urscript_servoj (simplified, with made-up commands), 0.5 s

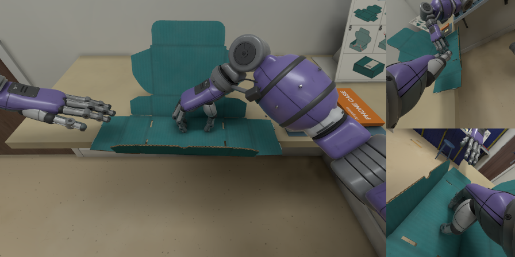R joints 93 22 -48 84 80 -84 -43, 553 -8 777, 1 1 -100, -1 100 1, 45, tips 18 17 124, 21 77 125, 4 77 125, -12 78 122. L joints 101 75 -64 99 119 -66 -58, 491 284 819, 3 -9 -100, -29 95 -10, 29, tips 55 -104 74, 26 -143 97, 4 -153 102, -18 -145 97. Torso joints 261. Base. Head 0 47. Camera 207 0 1143, 68 0 -73, 0 -100 0
right: servoj([1.6300, 0.3802, -0.8380, 1.4739, 1.4037, -1.4618, -0.7501])
right: rq_move(136)
right: set_thumb([0.018, 0.017, 0.124])
right: set_index([0.021, 0.077, 0.125])
right: set_middle([0.004, 0.077, 0.125])
right: set_ring([-0.012, 0.078, 0.122])
left: servoj([1.7597, 1.3164, -1.1193, 1.7321, 2.0760, -1.1603, -1.0061])
left: rq_move(178)
left: set_thumb([0.055, -0.104, 0.074])
left: set_index([0.026, -0.143, 0.097])
left: set_middle([0.004, -0.153, 0.102])
left: set_ring([-0.018, -0.145, 0.097])
set_torso([0.261])
set_base([0.000, 0.000, 0.0000])
set_head([-0.0026, 0.8215])

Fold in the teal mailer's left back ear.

right: servoj([1.6119, 0.3821, -0.8467, 1.4686, 1.3917, -1.4492, -0.7570])
right: rq_move(140)
right: set_thumb([0.020, 0.019, 0.125])
right: set_index([0.020, 0.078, 0.125])
right: set_middle([0.003, 0.078, 0.126])
left: servoj([1.8370, 1.0479, -1.0942, 1.2003, 2.0262, -1.4030, -1.2587])
left: set_thumb([0.056, -0.104, 0.075])
